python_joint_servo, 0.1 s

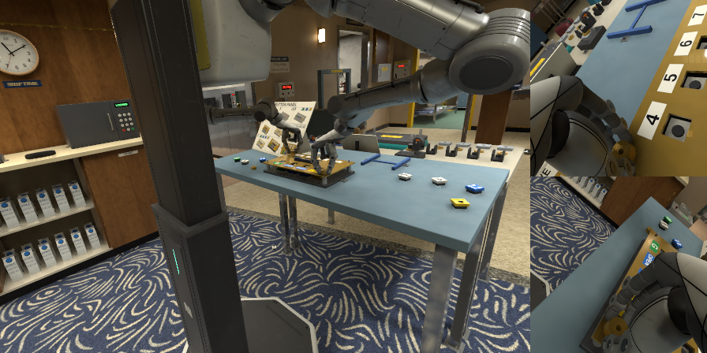R joints 30 57 -78 131 50 -44 -17, 337 -119 912, -1 -1 -100, -9 100 -1, 15, tips 16 34 134, 26 64 135, 6 67 135, -11 44 64. L joints 13 44 -49 119 21 -57 26, 497 174 913, 0 2 -100, -81 59 1, 15, tips 16 -34 134, 26 -65 135, 5 -65 135, -11 -44 64. Torso joints 917. Base. Camera -352 -622 1196, 61 72 -33, 74 -66 -9
right.servo_j([0.522, 0.992, -1.368, 2.290, 0.868, -0.767, -0.299])
right.gripper.move(0.015)
right.move_thumb(0.016, 0.034, 0.134)
right.move_index(0.026, 0.064, 0.135)
right.move_middle(0.006, 0.067, 0.135)
right.move_ring(-0.011, 0.044, 0.064)
left.servo_j([0.221, 0.766, -0.857, 2.070, 0.369, -0.994, 0.459])
left.gripper.move(0.015)
left.move_thumb(0.016, -0.034, 0.134)
left.move_index(0.026, -0.065, 0.135)
left.move_middle(0.005, -0.065, 0.135)
left.move_ring(-0.011, -0.044, 0.064)
torso.move(0.917)
base.move(0.000, 0.000, 0.000)

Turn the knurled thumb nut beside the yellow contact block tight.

right.servo_j([0.142, 0.884, -1.120, 2.331, 0.343, -0.911, 0.206])
right.gripper.move(0.000)
right.move_thumb(0.019, 0.064, 0.121)
right.move_index(0.024, 0.051, 0.130)
right.move_middle(0.006, 0.053, 0.129)
right.move_ring(-0.011, 0.045, 0.061)
left.servo_j([0.486, 0.960, -1.073, 2.018, 0.940, -0.738, -0.107])
left.gripper.move(0.000)
left.move_thumb(0.020, -0.066, 0.121)
left.move_index(0.023, -0.049, 0.130)
left.move_middle(0.005, -0.051, 0.128)
left.move_ring(-0.011, -0.045, 0.061)
